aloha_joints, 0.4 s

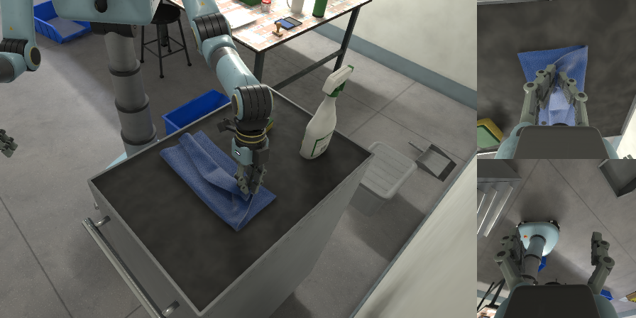R joints 30 0 86 0 -115 0, 516 -241 950, 0 0 -100, 0 -100 0, 104. L joints 64 21 34 10 -89 21, 661 479 1033, 17 4 -98, 62 -78 7, 5. Torso joints 554. Camera 1144 423 1665, -67 4 -74, -2 100 7
[1.112, 0.374, 0.601, 0.177, -1.554, 0.367, 0.05, 0.518, 0.001, 1.504, 0.001, -2.012, 0.000, 1.00, 0.554]

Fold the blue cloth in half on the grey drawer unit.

[1.113, 0.407, 0.545, 0.194, -1.510, 0.414, 0.00, 0.518, 0.000, 1.504, 0.000, -2.012, 0.000, 1.00, 0.554]
